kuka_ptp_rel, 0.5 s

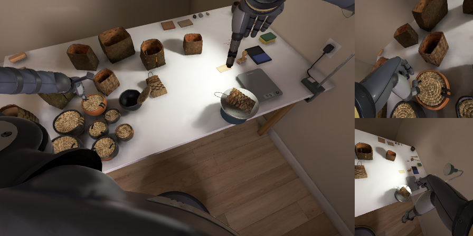R joints 106 14 -82 107 -108 99 -90, 477 37 500, 0 0 -100, 100 0 0, 96, tips 15 -12 123, 21 106 124, 4 106 125, -13 107 122, -28 104 102. L joints 64 85 -112 86 29 -31 100, 400 635 106, 0 0 -100, -68 -74 0, 7, tips 18 -31 107, 18 -63 108, 6 -43 74, -10 -40 66, -22 -39 60. Torso joints 818. Camera 112 27 752, 46 20 -86, 40 -92 0

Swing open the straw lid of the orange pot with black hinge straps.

R: PTP_REL {A1 0.01, A2 0.03, A3 0.02, A4 0.17, A5 0.01, A6 0.05, A7 0.13}
L: PTP_REL {A1 -1.23, A2 -5.98, A3 -6.13, A4 -6.88, A5 -7.24, A6 4.35, A7 11.97}
